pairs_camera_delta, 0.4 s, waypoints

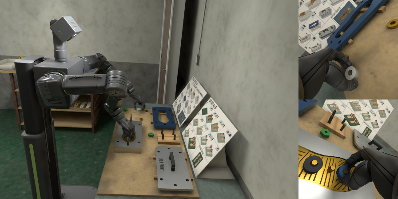R -118 210 1265, -4 92 38, 94 17 -31, 21, tips 12 21 104, 21 55 106, 8 54 106, -9 36 47, -19 35 42. L -81 74 1706, -6 93 36, -100 -8 4, 38, tips 12 -14 104, 20 -65 105, 5 -65 106, -8 -34 55, -18 -33 50. Base. Camera 714, 6 -93 -36

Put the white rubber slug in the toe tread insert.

R: position x=+0 y=+0 z=+0 rotation rx=+0.1 ry=-0.1 rz=+0.0 grip=+3 thumb thumb_x=+0 thumb_y=-2 thumb_z=+0 index index_x=+0 index_y=+2 index_z=+0 middle middle_x=+0 middle_y=+2 middle_z=+0 ring ring_x=+0 ring_y=+0 ring_z=+0 little little_x=+1 little_y=-1 little_z=+1 | L: position x=+0 y=+0 z=+0 rotation rx=+0.1 ry=+0.0 rz=+0.0 grip=-14 thumb thumb_x=+1 thumb_y=-7 thumb_z=+0 index index_x=+0 index_y=+8 index_z=+0 middle middle_x=+0 middle_y=+10 middle_z=+0 ring ring_x=+0 ring_y=+0 ring_z=+0 little little_x=+0 little_y=+0 little_z=+0 | base forward=+0 left=+0 turn_left=+0.0
